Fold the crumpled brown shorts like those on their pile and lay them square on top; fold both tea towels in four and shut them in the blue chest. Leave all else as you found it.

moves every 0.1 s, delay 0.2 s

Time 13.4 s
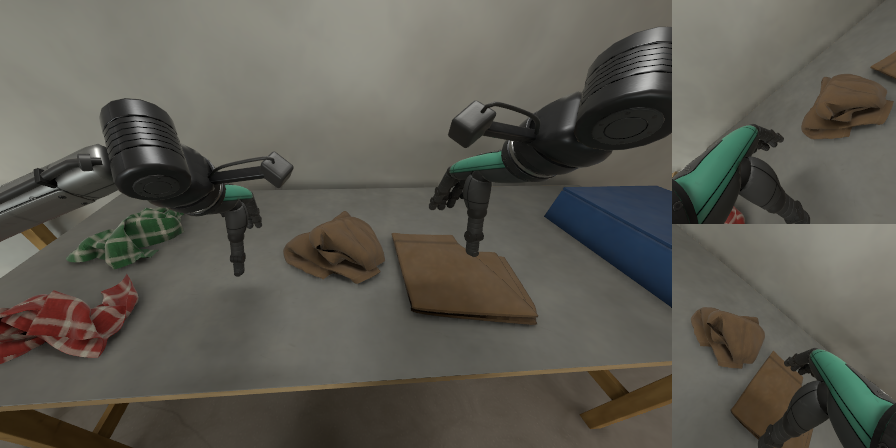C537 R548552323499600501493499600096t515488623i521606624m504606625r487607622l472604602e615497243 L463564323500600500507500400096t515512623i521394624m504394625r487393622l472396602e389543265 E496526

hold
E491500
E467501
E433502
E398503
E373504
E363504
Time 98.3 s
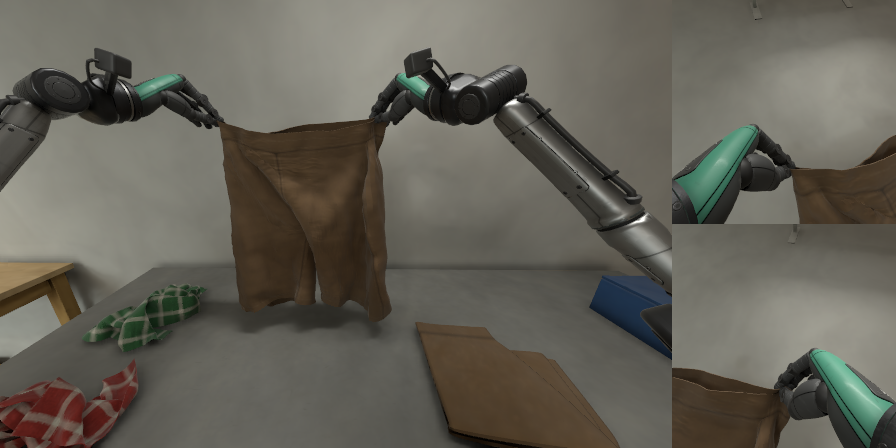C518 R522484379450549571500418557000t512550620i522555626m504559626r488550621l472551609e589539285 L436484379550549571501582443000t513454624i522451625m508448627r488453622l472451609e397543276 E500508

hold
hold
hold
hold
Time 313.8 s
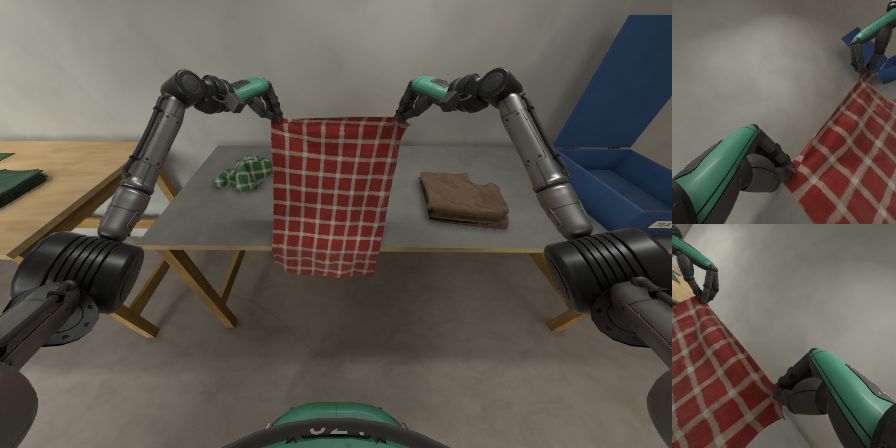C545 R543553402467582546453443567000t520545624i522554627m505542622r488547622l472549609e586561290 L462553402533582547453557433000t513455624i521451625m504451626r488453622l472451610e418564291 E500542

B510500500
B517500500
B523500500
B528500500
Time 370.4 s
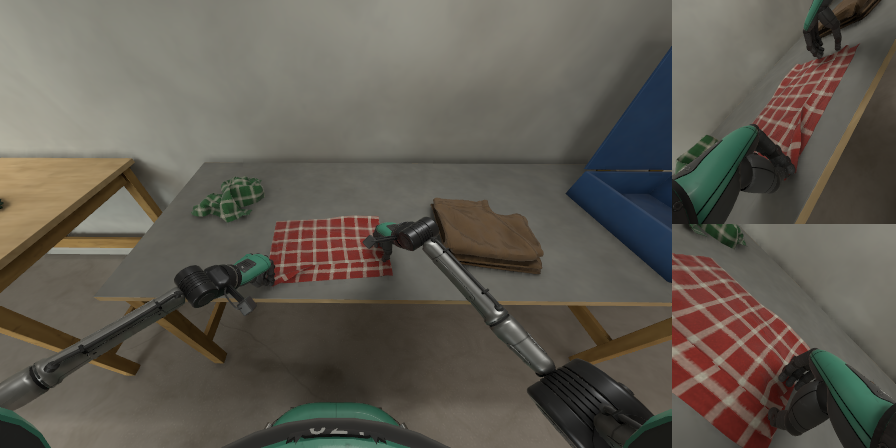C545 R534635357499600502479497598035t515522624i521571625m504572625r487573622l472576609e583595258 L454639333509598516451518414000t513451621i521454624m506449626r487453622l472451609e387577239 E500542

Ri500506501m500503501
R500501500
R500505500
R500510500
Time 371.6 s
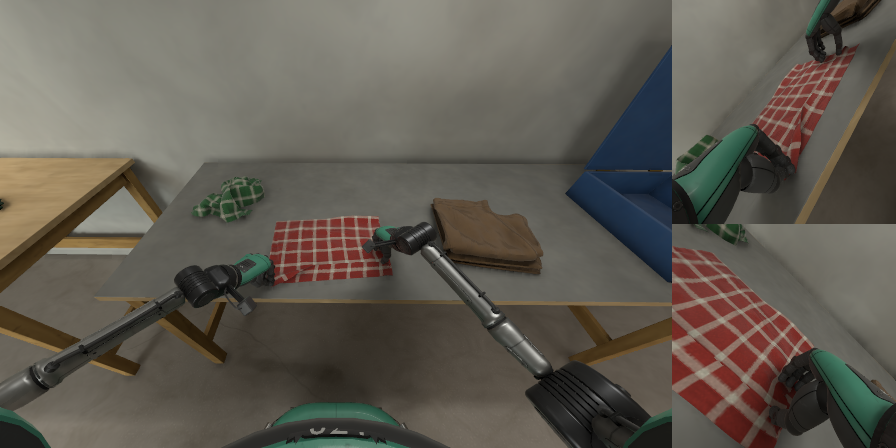C545 R534639357499600503479497598036t515521624i521572625m504572625r487573622l472575609e582596258 L454639333509598516451518414000t513451621i521454624m506449626r487453622l472451609e387577239 E500542

L500502500
hold
hold
hold
Rt501500500
hold
hold
hold
hold
hold
Rt502500501
hold
hold
Rt502500500
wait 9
R500505499t502498500i500502500m500502500r500502500l500502500
hold
R500505498t502497500i500503500m500503500r500503500l500502500
R501505497t502495501l500502500
Rt502494501i500502500m500502500r500502500l500502500
R501505496t502491501i500503500m500503500r500503500l500503500
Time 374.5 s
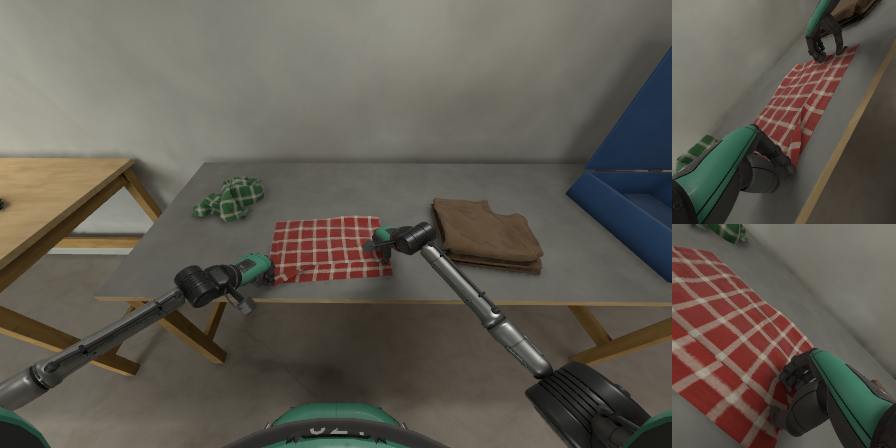C545 R534639357499600503479497598039t515522624i521575625m504575625r487576622l472577609e582596257 L454639333509598516451518414000t513451621i521454624m506449626r487453622l472451609e387577239 E500542

R501505496t502490501i500502500m500502500r500502500
R501505496t502487500i500503500m500503500r500503500l500504500
R501505496i500501500m500501500r500501500l500502500
R501505496t500487500i500504500m500504500r500504500l500504500
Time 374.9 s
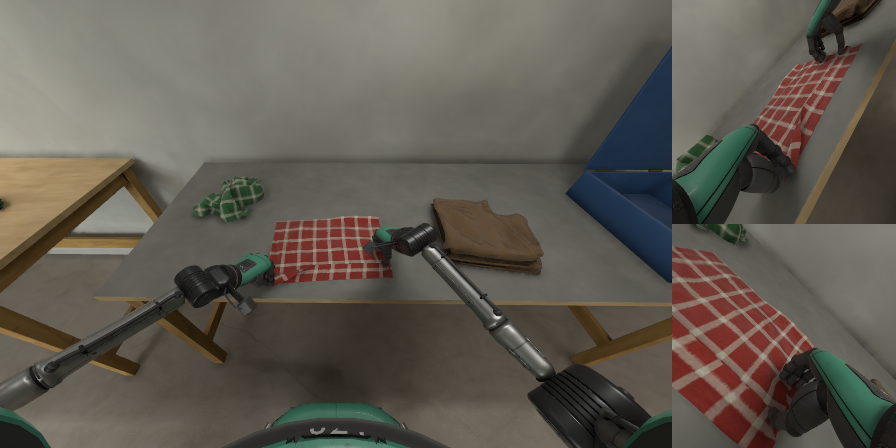C545 R535639356499600503479497598046t516517624i521578625m504578625r487578622l472581609e583596257 L454639333509598516451518414000t513451621i521454624m506449626r487453622l472451609e387577239 E500542

R501505496i500503500m500502500r500503500l500502500
R501505496t499488500i500505500m500504500r500505500l500504500
R502505496i500503500r500503500l500502500
R502505496t499489500i500504500m500504500r500504500l501502500
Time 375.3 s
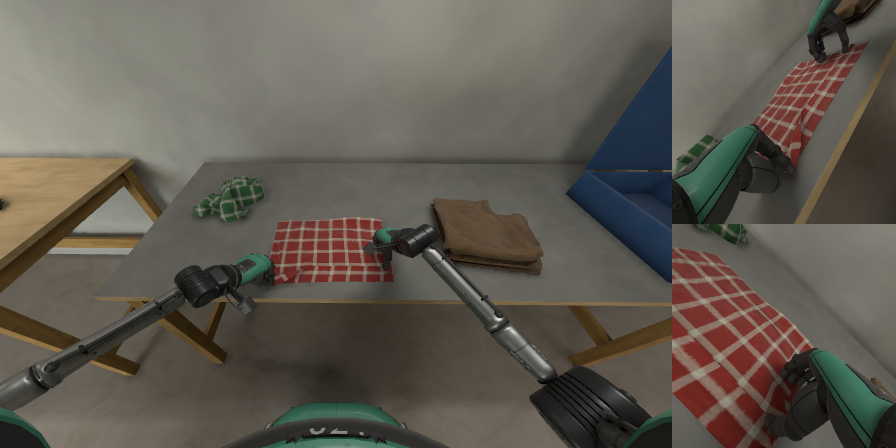C545 R535639355499600502479497598058t517509624i521582625m504581625r487582622l472585609e583596256 L454639333509598516451518414000t513451621i521454624m506449626r487453622l472451609e387577239 E500542

Ri500503500m500504500r500503500l500503500
R501504496t499492499i500503500m500504500r500503500l500504500
Rt499493499i500504500m500505500r500504500l501502500
R502504496t499495499m500503500l500502499
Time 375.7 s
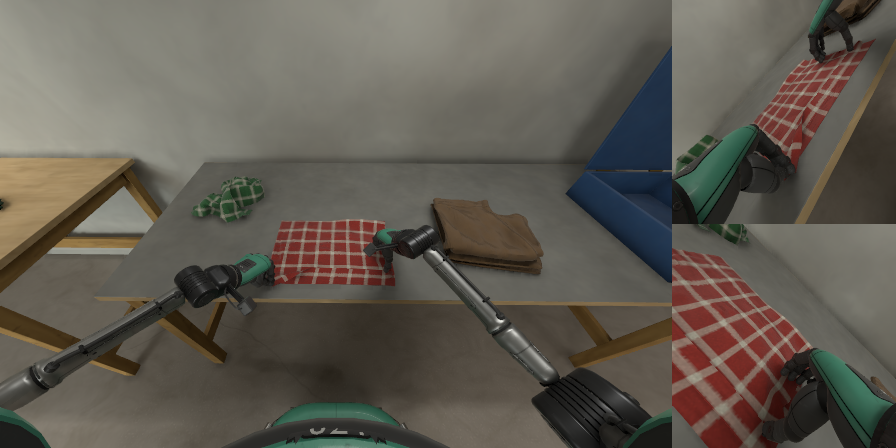C545 R535639354499600502479498598071t516501624i521586625m504586625r487587622l472589609e584596255 L454639333509598516451518414000t513451621i521454624m506449626r487453622l472451609e387577239 E500542

R502504497t499498500
Rt500500501i500499500m500499500r500499500l500501500
Rt500510501i500495500m500498500r500494500l500496500
Rt500517501i500492500m500496500
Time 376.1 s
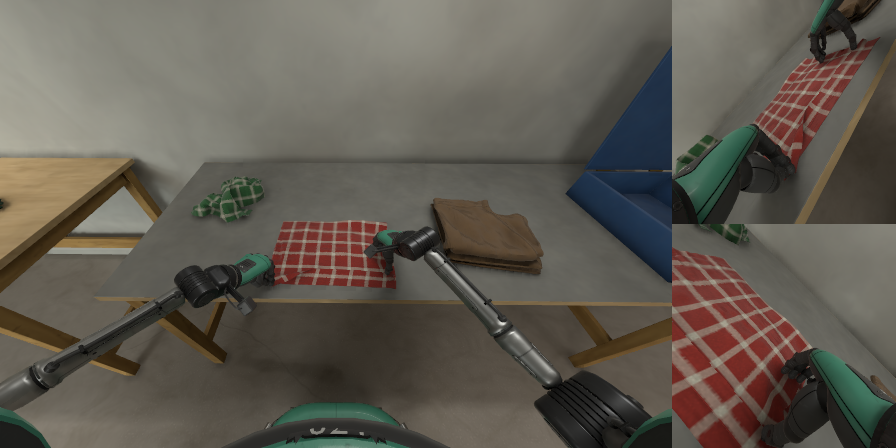C545 R535639353499600502479498598075t515499624i521589625m504589625r487589622l473588609e584596255 L454639333509598516451518414000t513451621i521454624m506449626r487453622l472451609e387577239 E500542

Rt501525500i500489500m500494499
Rt501521499r500496500l499498500
Rt501513499m500495499r500495500l500496500
Rt500492500i500509500m500504501r500504500l500505500
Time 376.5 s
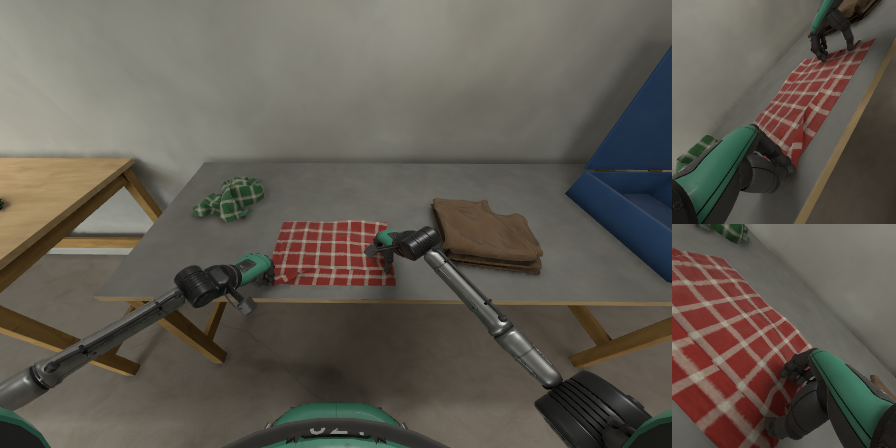C545 R535639353499600502479498598051t515514625i521578625m504583625r487583622l473584609e584596255 L454639333509598516451518414000t513451621i521454624m506449626r487453622l472451609e387577239 E500542

Rt499484500i500513500m500507501r500509500l500508499
Rt499482500i500511500
Rt500484499l500503499
Rt500488499
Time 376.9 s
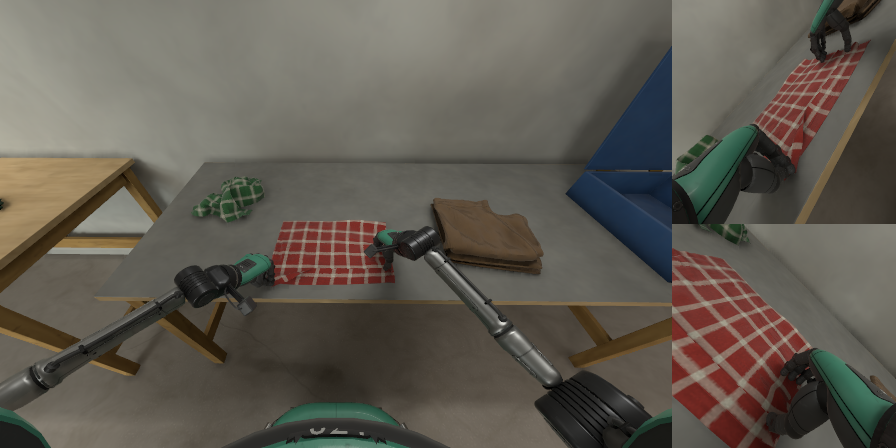C545 R535639353499600502479498598066t515508625i521588626m504588626r487589622l473589609e584596255 L454639333509598516451518414000t513451621i521455624m506449626r487453622l472451609e387577239 E500542

hold
hold
Rt500498500
Rt500499500
Rt500501500
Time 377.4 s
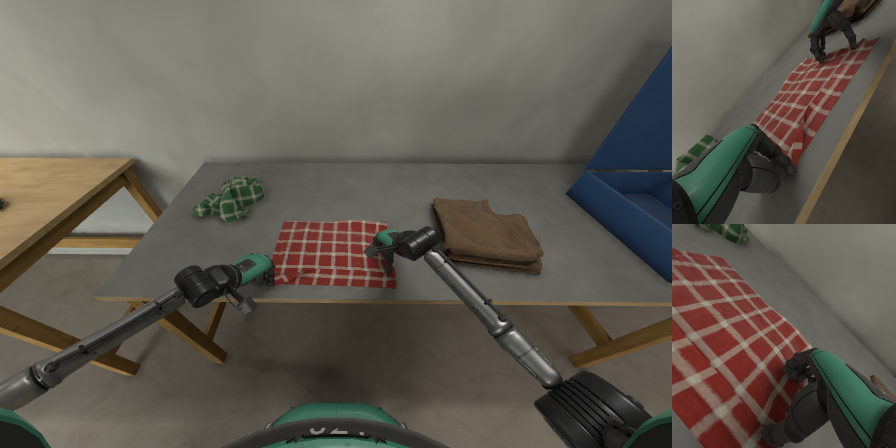C545 R535639353499600502479498598075t515499624i521589626m504589625r487590622l472592608e584596255 L454639333509598516451518414000t513451621i521455624m506449626r487453622l472451609e387577239 E500542

Rt500502500
Rt500503500
Rt500504500
Rt501504500
Rt501505500
Rt501505501
Rt500506501
hold
Rt500507501
hold
Rt501508500
R500505500500500500500
R500505500499500500500t501508500
R500506501499500499500t501508500
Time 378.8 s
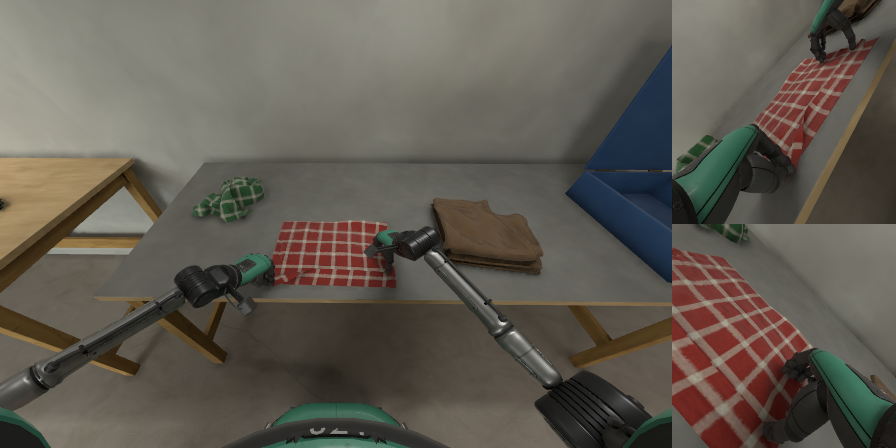C545 R535640353499600501479499598072t515503624i521589626m504589625r487590622l472592608e584596255 L454639333509598516451518414000t513451621i521455624m506449626r487453622l472451609e387577239 E500542

R501506501499500499500
R501506500499500500500
Rt501506501m500501500
hold
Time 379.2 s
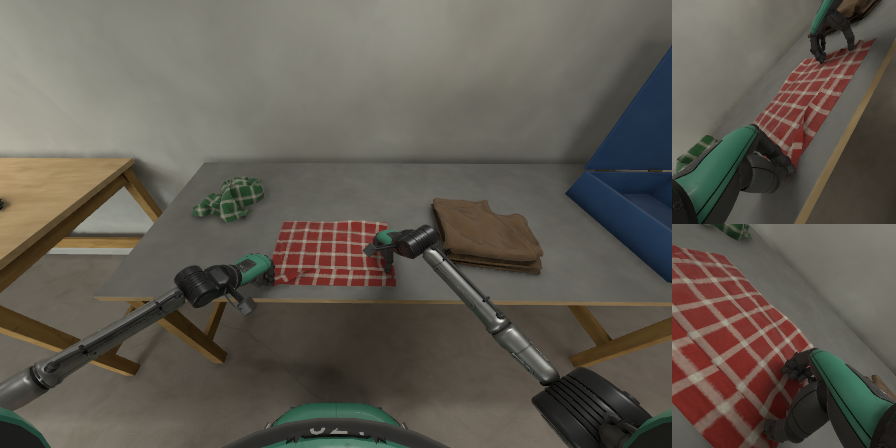C545 R535640353500600500479500598069t515506624i521589626m504589625r487590622l472592608e584596256 L454639333509598516451518414000t513451621i521455624m506449626r487453622l472451609e387577239 E500542

hold
Rt500504501m501501501
hold
Rm501502501
Rt500503500
Rm500502500
Rt500502500
hold
Rt500501500
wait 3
Rt500501500
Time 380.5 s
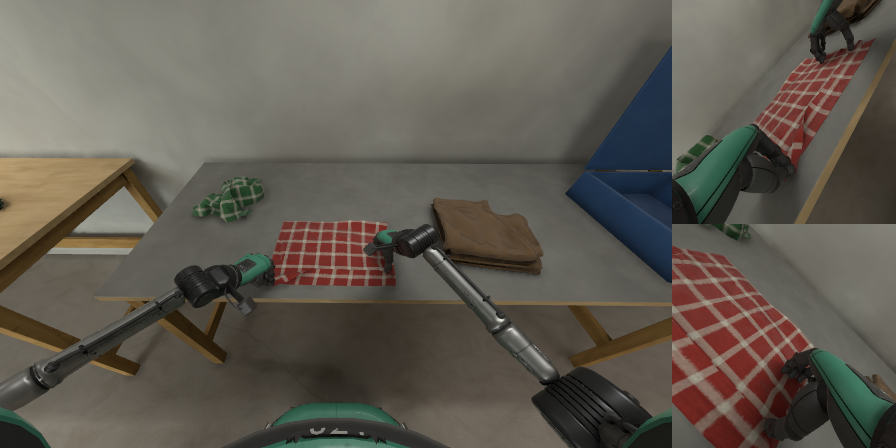C545 R535640353500600500479500598069t515505624i521589626m504589625r487590622l472592608e584596256 L454639333509598516451518414000t513451621i521455624m506449626r487453622l472451609e387577239 E500542

hold
Rt501500500
hold
Rm500502501
hold
Rt500499500m500503501
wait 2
R501506498t500498500i500501500m500504500r500501500l500501500
Rt500496500i500502500m500506500r500502500l500502499
R501506497t500494500i500504500m500507500r500504500l500503499
R502506496i500502500r500502500l500502499
R502506496499500499500t501491500i500504500m500507500r500504500l500503499
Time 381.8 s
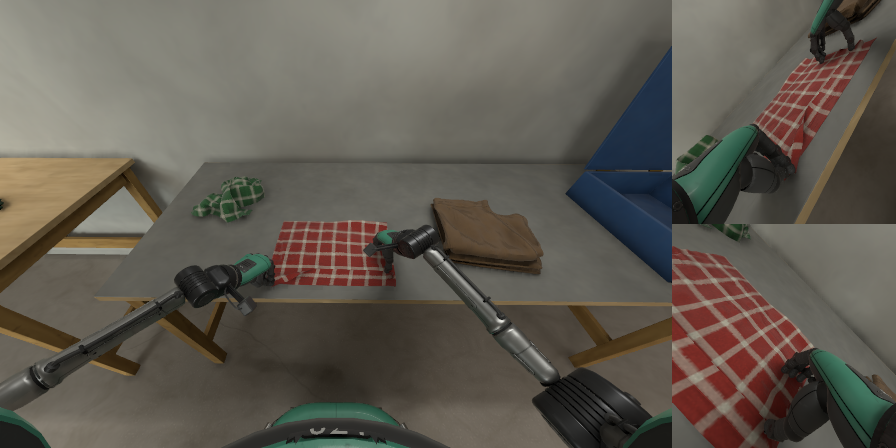C545 R535640353500600500479500598074t515504624i521591626m504593625r487592622l472593608e584596256 L454639333509598516451518414000t513451621i521455624m506449626r487453622l472451609e387577239 E500542

R502506496r500502500
R501506496t501488499i500504500m499508500r500504500l500504498
R502506496t500489498i500503500m499508500r500504500
R502506496t500488498i500504500m499509500r500504500l500503498
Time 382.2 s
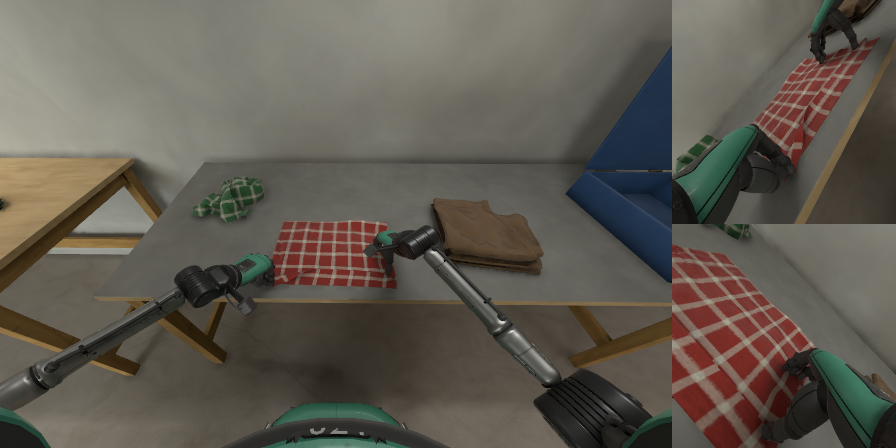C545 R535640352500600499479501598083t515499625i521595626m504597625r487596622l472596606e584596255 L454639333509598516451518414000t513451621i521455624m506449626r487453622l472451609e387577239 E500542

R502506496499500500500t500490498
hold
Rt500499500m500503500r500499500l499503499
Rt500511503i500496501m500497501r500495500l499499500
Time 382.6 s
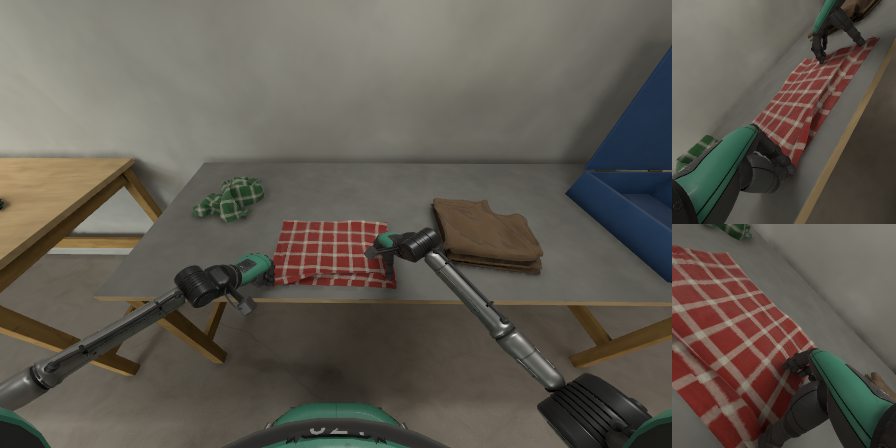C545 R535640351500600500479500598096t515488623i521600626m504601625r487599622l473596606e585596254 L454639333509598516451518414000t513451621i521455624m506449626r487453622l472451609e387577239 E500542

Rt500520504i499492501m500494500
Rt500531504i499486502m500491501
Rt501536502i499484502m500489501
Rt501528500i500489500r500499500l500500501
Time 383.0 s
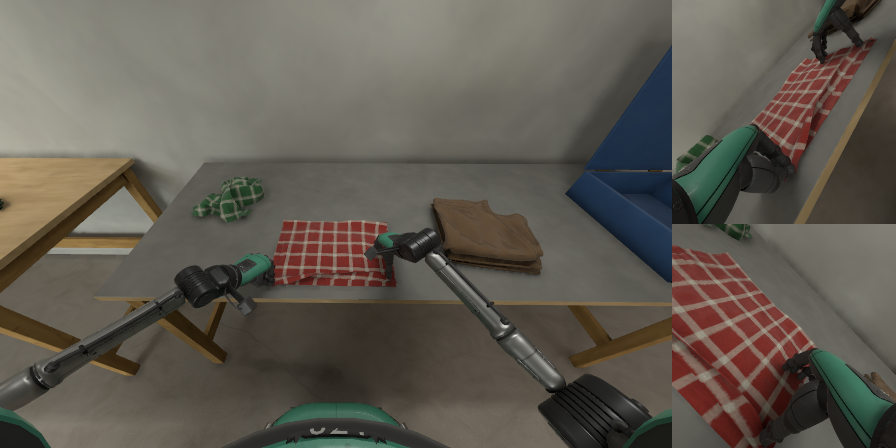C545 R536640351500600499479501598082t515499626i521593627m504597625r487595622l472595607e585596254 L454639333509598516451518414000t513451621i521455624m506449626r487453622l472451609e387577239 E500542

Rt501514500i500497500m500497500r500498500l500499501
Rt501501499i500504499m500501500r500497500l500497501
Rt501495499i500506499r500496500l501496502
Rt501493499i500506499
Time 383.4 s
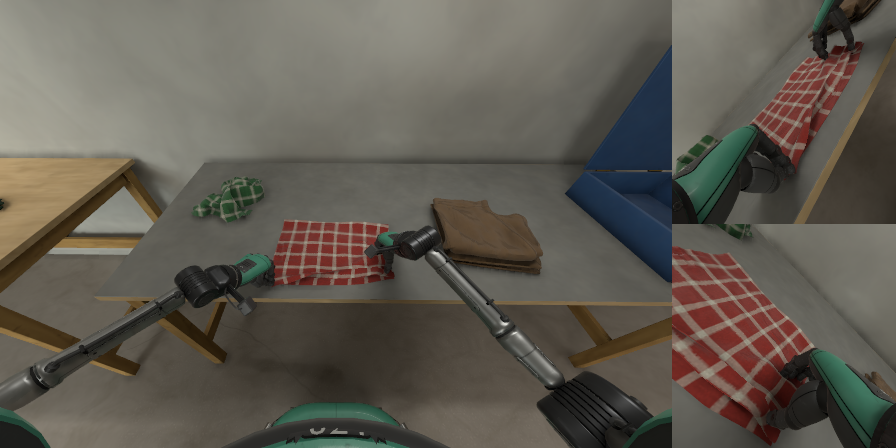C545 R536639351500600498479502598059t515514627i520584627m504591626r487593622l472594607e585596255 L454639333509598516451518414000t513451621i521455624m506449626r487453622l472451609e387577239 E500542

Rt501493499r500496500l500498501
Rt500493499i500501499m500500499r500496500l500497501
Rt500493499i500500499
Rr500497500l500497500
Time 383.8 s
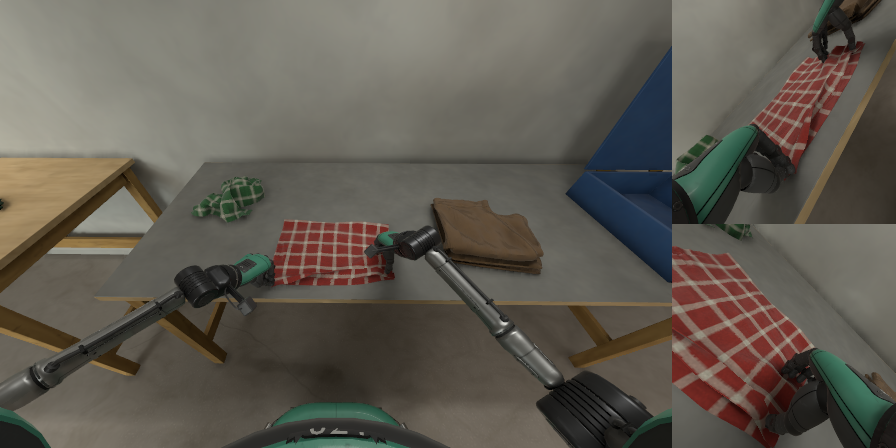C545 R536639351500600499479501598066t515510626i521590626m504591625r487588622l472590609e585596255 L454639333509598516451518414000t513451621i521455624m506449626r487453622l472451609e387577239 E500542

Rt501496499i500499500m500498500r500497500l500497500
hold
Rr500498500l500499500
Rt501499500i500498500m500497501r500498500l500498500
hold
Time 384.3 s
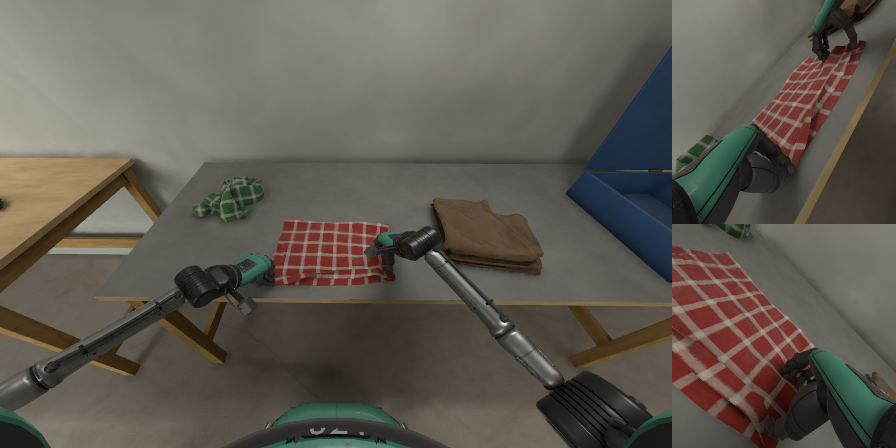C545 R536640351500600499479501598068t515506624i521588626m504590625r487584622l473585609e585596254 L454639333509598516451518414000t513451621i521455624m506449626r487453622l472451609e387577239 E500542

Rr500498500
Rm500497500l500499500
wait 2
Rr500499500
Ri501499500
hold
Rt501500500i500499500
Rm500498500
Rl500499500
Rm500497500
Rr500499500
Ri500499500
hold
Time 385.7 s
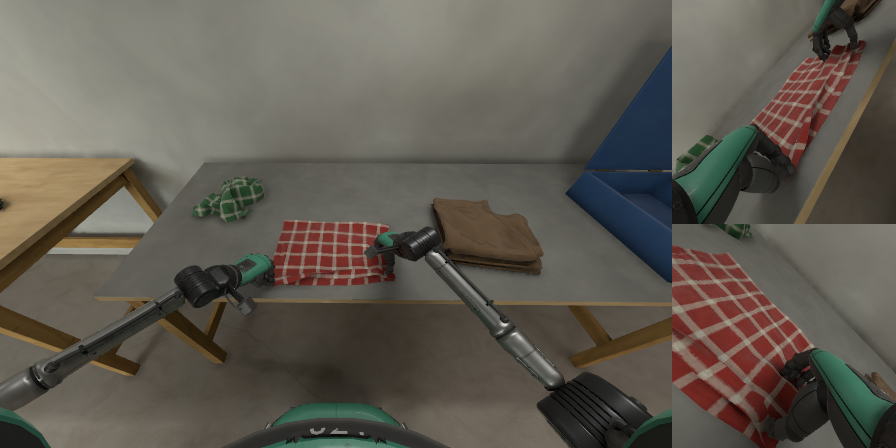C545 R536640351500600499479501598064t515507624i521585626m504587625r487580622l472582609e585596254 L454639333509598516451518414000t513451621i521455624m506449626r487453622l472451609e387577239 E500542

hold
Rt500501501
Rl500499500
Rt500501500
hold
hold
hold
Ri500499500r500499500
Rm500498501
hold
hold
Rm500498500
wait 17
R501506498499499500500
R502506497499498500500i500501500m500500501r500503500l500502500
R503506497500498500500t501495500i500507500m500506500r500511500l500507500
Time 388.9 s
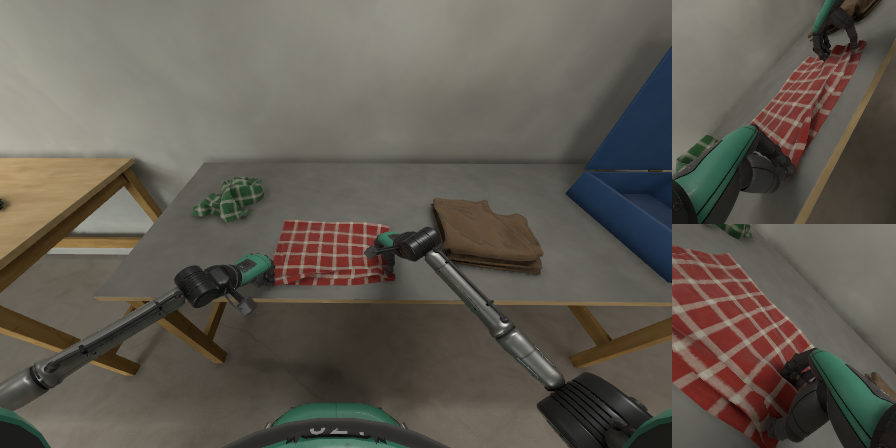C545 R536640351500600499479501598063t514507624i521584626m504586625r487579622l472581609e585596254 L454639333509598516451518414000t513451621i521455624m506449626r487453622l472451609e387577239 E500542

R503506497500498500500t500498500i500503500m500502500r500508500l500508500
R503506497499498500500t499491500i500507500m500507500r500511499l501508499
R502506498499498500500t499495501i500501500m500503501r500503499l500503499
R503506498500497500500t499489500i500506500m500508501r500507500l500506498
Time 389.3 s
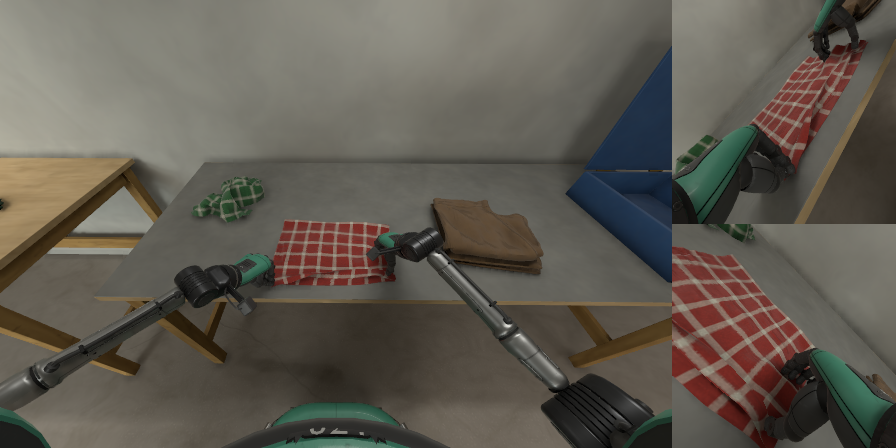C545 R536640350500600499476501597067t516507624i521589626m504589625r487588622l472589609e586596254 L454639333509598516451518414000t513451621i521455624m506449626r487453622l472451609e387577239 E500542

R503506497t499493500i500501500m500506501r500501500l499504499
R503506497499498499500t499488499i500507500m500512500r500506500l500507497
R503506497499498499500t498484496i500509499m500517499r500509500l500508496
Rt498482494i500509499m500521498r500513500l500510495
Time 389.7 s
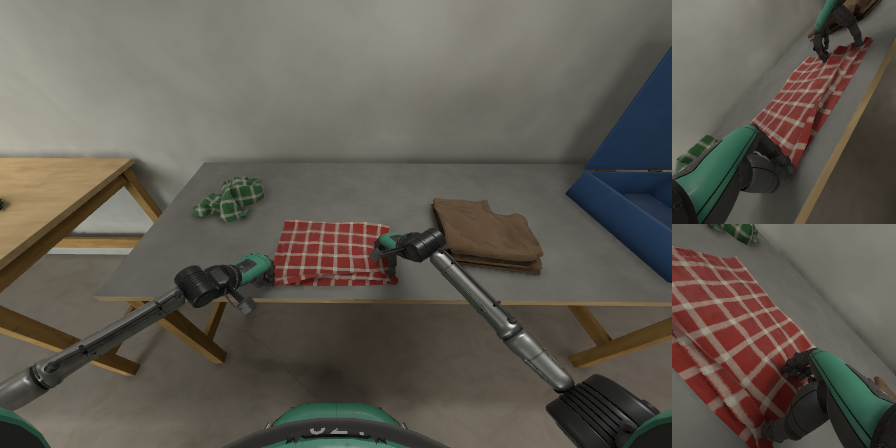C545 R537640349500600499474500596080t516499625i521593626m504594625r487594622l472594607e587595253 L454639333509598516451518414000t513451621i521455624m506449626r487453622l472451609e387577239 E500542

R501506499499499500500t498486494i500507499m500517498r500509500
Ri500504499m500511498
Rt500503502i500502500m500505500
Rt501508504m500501501
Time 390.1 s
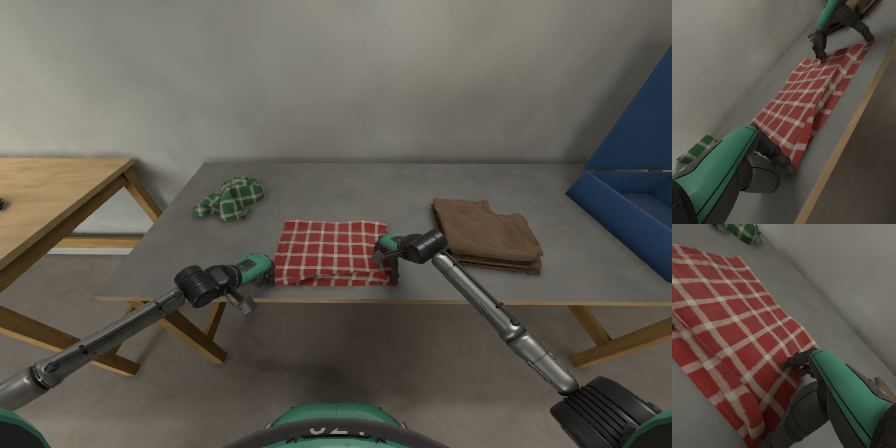C545 R537640349500600500472500596096t514480619i521606624m504614624r487607622l472604602e588595253 L454639333509598516451518414000t513451621i521455624m506449626r487453622l472451609e387577239 E500542

Rm500498501
Rt501505502i501500500m500496501
Rm500495501
Rt500502501i501499500m500493502
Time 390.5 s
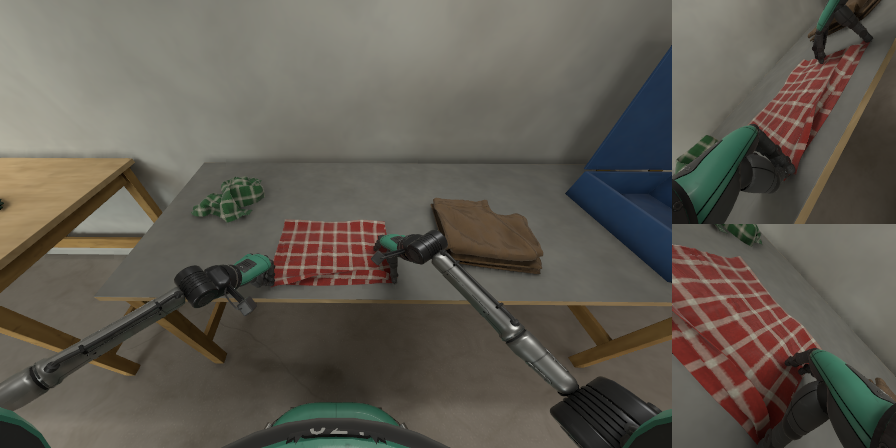C545 R537640349500600500472500596096t515486622i521607624m504615624r487607622l472604602e588595253 L454639333509598516451518414000t513451621i521455624m506449626r487453622l472451609e387577239 E500542

Rm500492502
Rt500503501m500490502
Rm500490502
Rm500489502
Ri499500500m500490502
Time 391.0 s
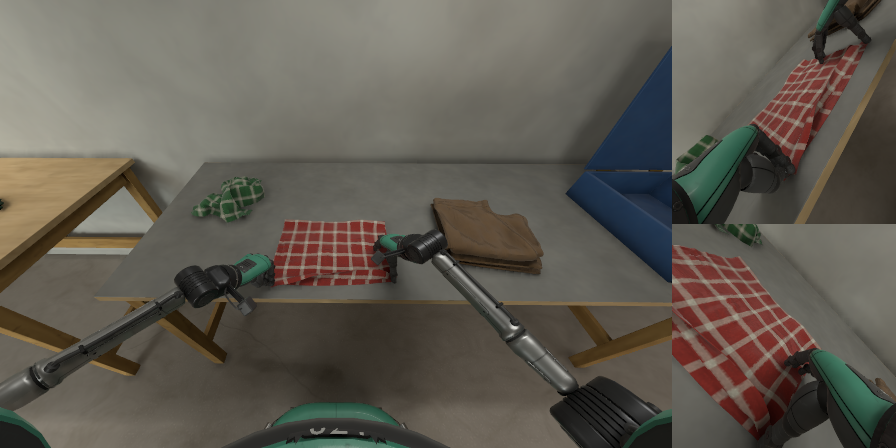C545 R537640349500600500472500596096t515488623i522606624m504611624r487607622l472604602e588595253 L454639333509598516451518414000t513451621i521455624m506449626r487453622l472451609e387577239 E500542

Rm500490502
Rm500491502
Rm500491502
hold
hold
Rt499500500m500493502
Rt499499500
Rt500499500
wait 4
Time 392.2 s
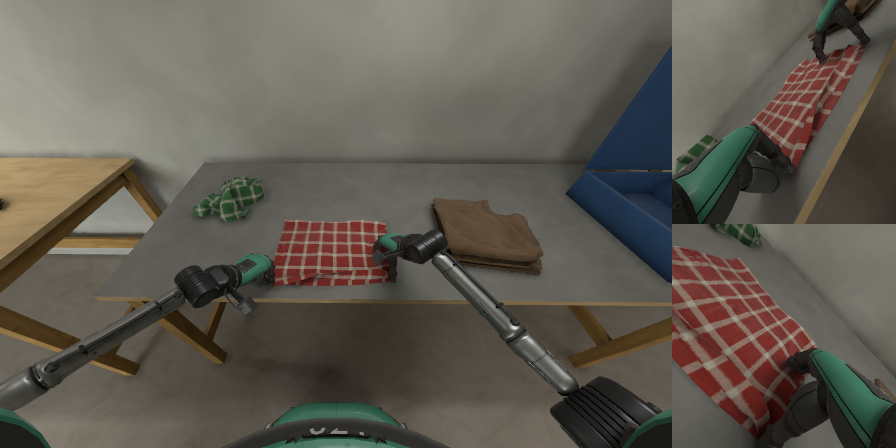C545 R537640349500600501472499596096t515488623i521606624m504606625r487607622l472604602e588595253 L454639333509598516451518414000t513451621i521455624m506449626r487453622l472451609e387577239 E500542

Rm501494501
hold
hold
R501505498
hold
Rm500495501
hold
R501505498
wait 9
Rm500495501
hold
hold
hold
hold
hold
hold
Rm499496502
hold
hold
hold
hold
R502498497
R503490496m500496501
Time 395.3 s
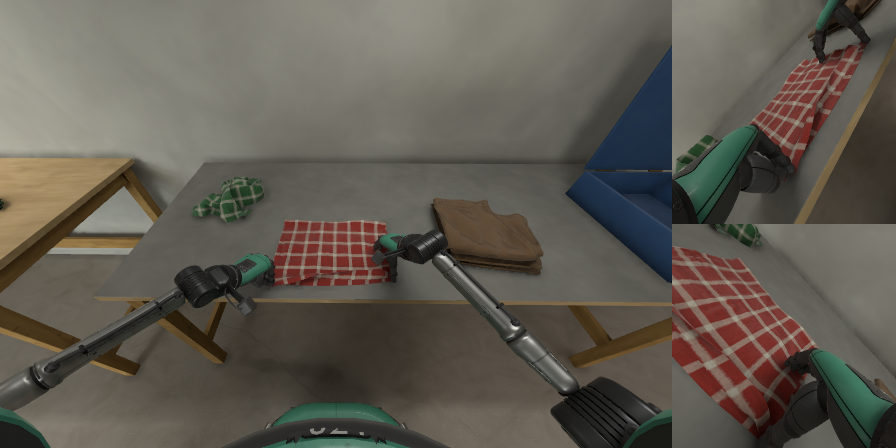C545 R537640349500600501472499596096t515488623i521606624m504606626r487607622l472604602e588595253 L454639333509598516451518414000t513451621i521455624m506449626r487453622l472451609e387577239 E500542

R503481497499502500500m500496500
R501477500500505500500t500507502i500492502m501499499r500497500l500498501
R499485501500505500500t500513502i500486502m501495499r500491500l500494503
R498494503500504500500t500515501i500484501m500491499r500488500l500492504
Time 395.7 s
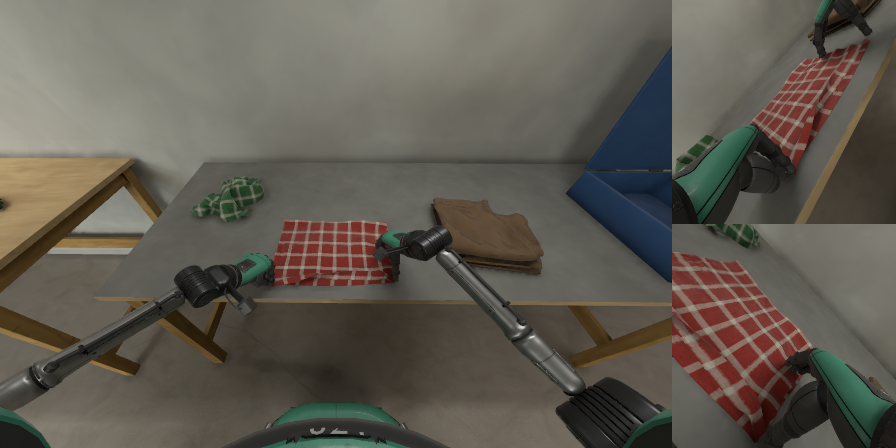C545 R538634348500600500475500597096t515489623i521604624m504602626r487606622l472604603e589594252 L454639332509598516451518414000t513451621i521455624m506449626r487453622l472451609e387577239 E500542

R497499503499503500500t500511500i500488500m500490499r500489500
R498500503499503500500t500508499i500490499m500489499r500488500l500495502
R498500503500503500500t500510500i500488500m500488500r500488500l500493503
R498500503500503500500t500512500i500488500m500488500r500488500l500489503
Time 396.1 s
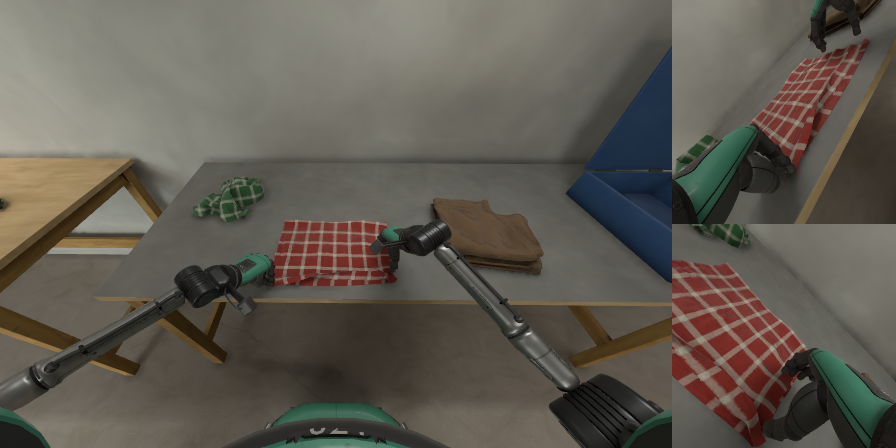C545 R537632349500600499479501598069t515505625i521586625m504591625r487592622l472596607e587595254 L454639332509598516451518414000t513451621i521455624m506449626r487453622l472451609e387577239 E500542

R498500503500502500500t500511500i500488500m500488500r500488500l500485502
Rt500509500i500495500m500488500r500488500l500487500
Rt500508500i500496500m500495500r500495500l500490500
Rt500502500m500495500r500495500l500496500
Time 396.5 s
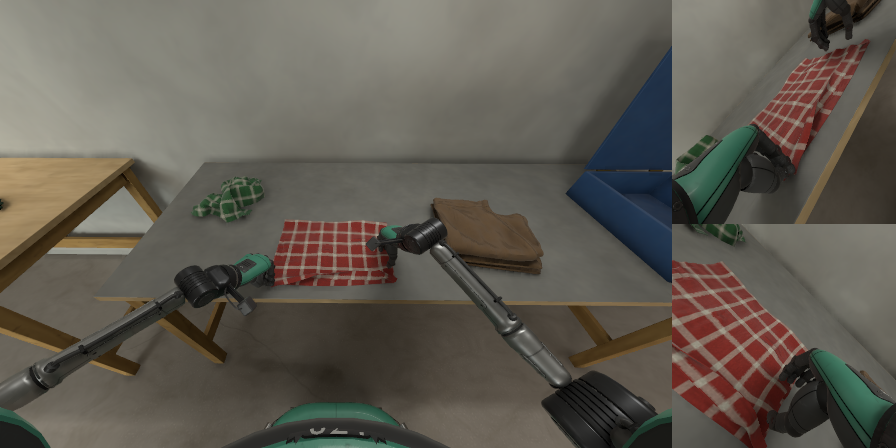C545 R536632350500600499482501598041t515518625i521572625m504575625r487576622l472579609e586595254 L454639332509598516451518414000t513451621i521455624m506449626r487453622l472451609e387577239 E500542

Rt500503500r500497500l500496500
Rt500506498i500496499
Rt500502500i501500500
hold
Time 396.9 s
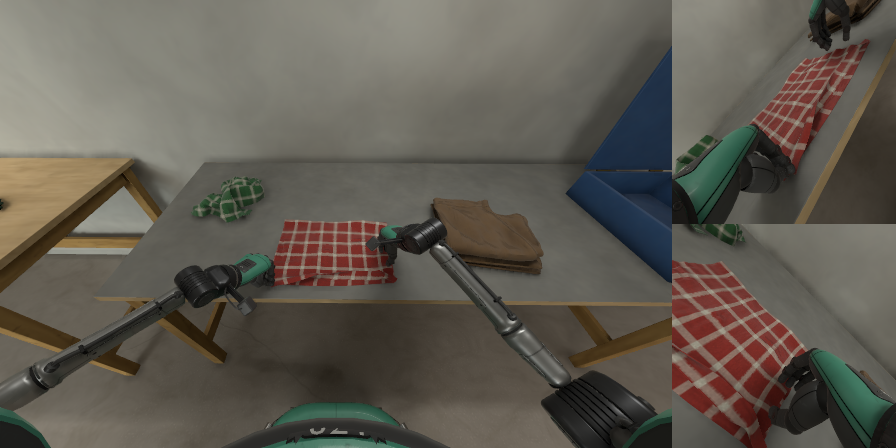C545 R536632350500600499482501598033t515523624i521570625m504571625r487571622l472574609e586595254 L454639332509598516451518414000t513451621i521455624m506449626r487453622l472451609e387577239 E500542

hold
hold
R500500500
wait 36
R500506499
R500512499
R500516498
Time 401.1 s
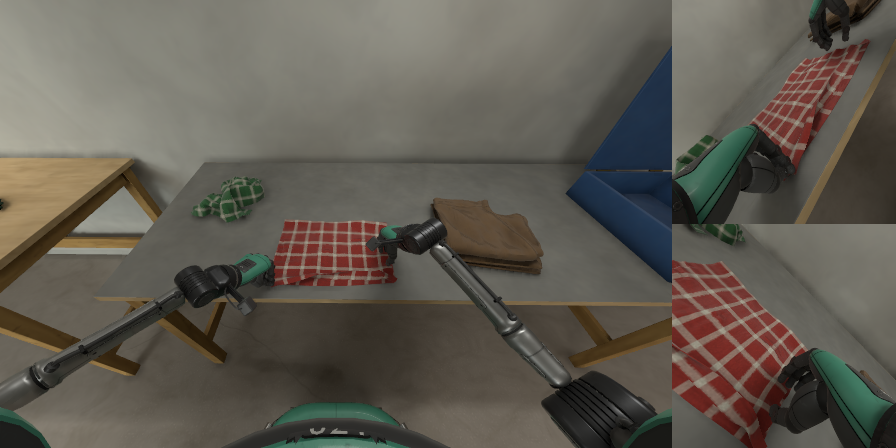C545 R536633350500600499482501598033t515523625i521571625m504571625r487571622l472573609e586595254 L454639332509598516451518414000t513451621i521455624m506449626r487453622l472451609e387577239 E500542

R501515498
R501512499
R500508500
R499506500
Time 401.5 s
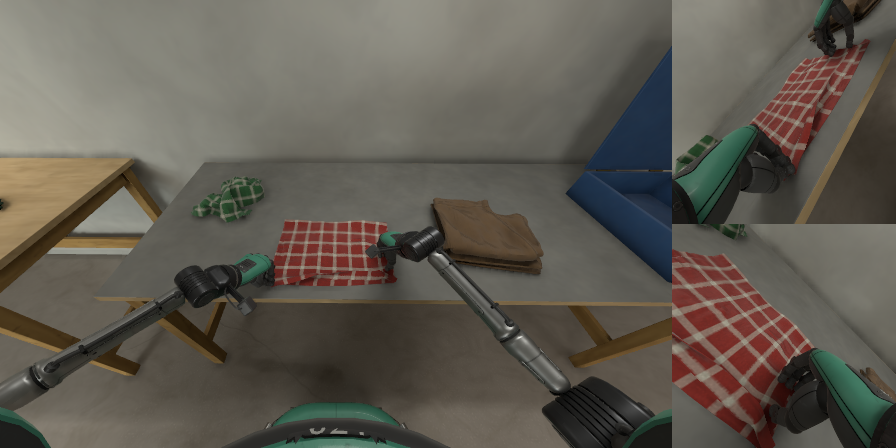C545 R537639349500600499482501598033t515523625i521571625m504571625r487571622l472573609e586596252 L454639332509598516451518414000t513451621i521455624m506449626r487453622l472451609e387577239 E500542

R500506500t500498500i500502500m500502500r500502500l500502500
R500505499
R500505498t500497499i499503500m500504500r500503500l500502500
R500505497t500495500i499504500m500505501l500502500
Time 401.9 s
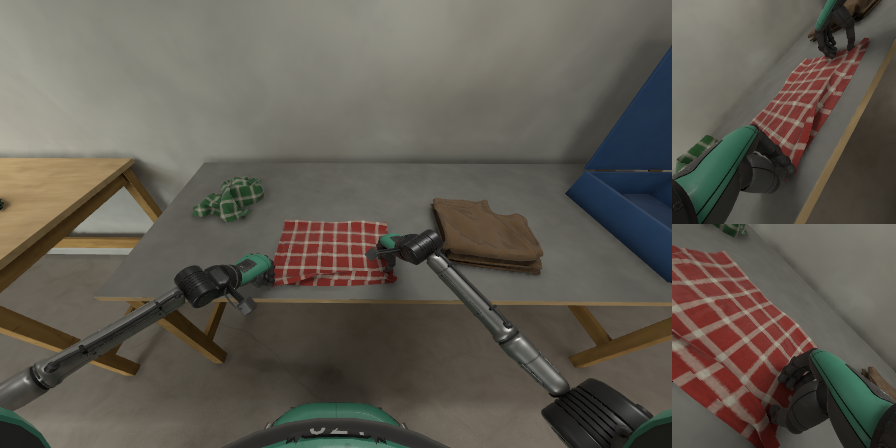C545 R537640349500600499482501598034t515523624i521571625m504571625r487572622l472574609e585596253 L454639333509598516451518414000t513451621i521455624m506449626r487453622l472451609e387577239 E500542

R501505497t500494500i499504500m500505501r500502500l500502500
R501505496t501492500i500506500m500507501r500503500l500504500
R501505496t501491500i500506500m500507501
Rt501489501i500507501m500509501r500504500l500504500
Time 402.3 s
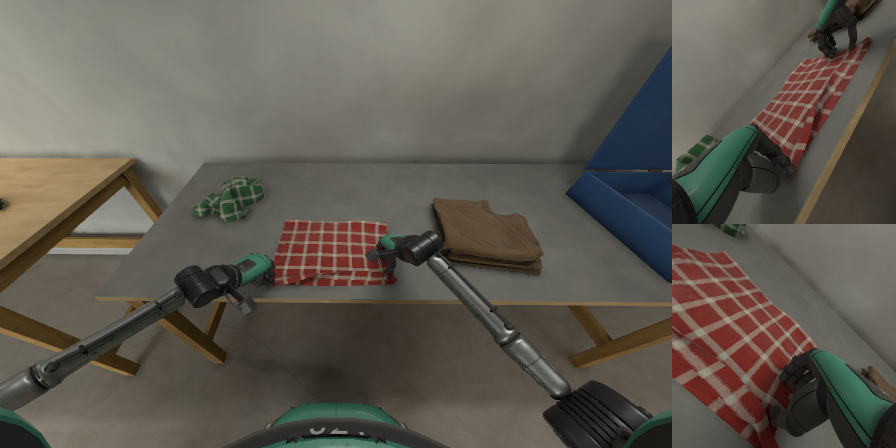C545 R537640348500600500482500598039t515521624i521575625m504574625r487575622l472577609e586596252 L454639333509598516451518414000t513451621i521455624m506449626r487453622l472451609e387577239 E500542

R501505497t500490501i500507501m500508501
R501505496t500489501i500508500m500509501r500504500l501503500
R501505496t500489501m500508501
Rt500489500i501506500
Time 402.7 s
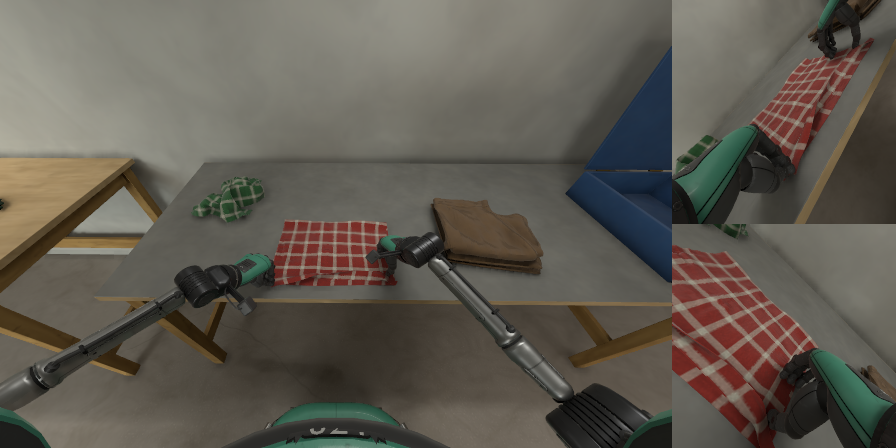C545 R537640347500600500482500598050t515516624i521580626m504580625r487579622l472581609e586597251 L454639333509598516451518414000t513451621i521455624m506449626r487453622l472451609e387577239 E500542

Ri501501500m500505501
Rt500496500m500504501r500498500l500499500
Rt500507500i500495500m500499500r500497500l500497500
Rt501517498i499491500m500496500
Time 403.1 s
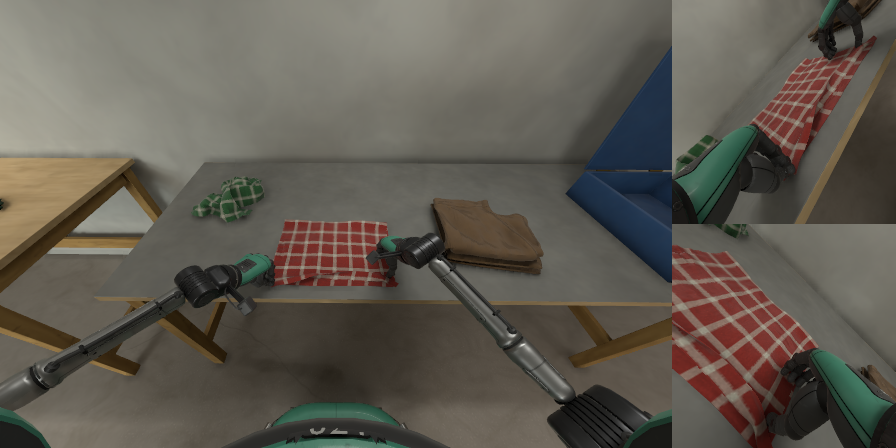C545 R537640347500600500482500598057t515512624i521585625m504582625r487581622l473582609e586597251 L454639333509598516451518414000t513451621i521455624m506449626r487453622l472451609e387577239 E500542

Rt502526495i499488499m500494499
Rt502522496i499490499m500493499r500498500l500499500
Rt500509499i500493499m500494500r500495500l500496500
Rt499498502i500496500m500496501r500494500l500494500
